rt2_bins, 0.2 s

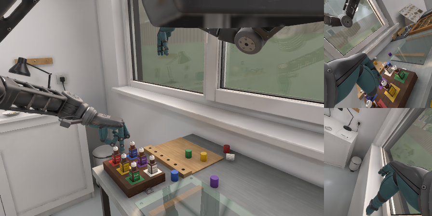R 672 -45 421, 0 0 -100, 100 1 0, 96, tips 15 -12 123, 21 106 124, 4 106 125, -13 107 122. L 339 205 119, -5 -31 -95, 16 94 -31, 0, tips 21 -44 80, 18 -47 124, 6 -44 74, -10 -40 66. Camera -325 234 432, 93 -25 -27, -26 -96 -3

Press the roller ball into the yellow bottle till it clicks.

0 128 128 128 128 128 128 0 128 128 128 128 128 128 128 128 128 128 128 128 128 127 122 128 128 128 255 128 128 128 128 128 128 128 128 128 128 128 128
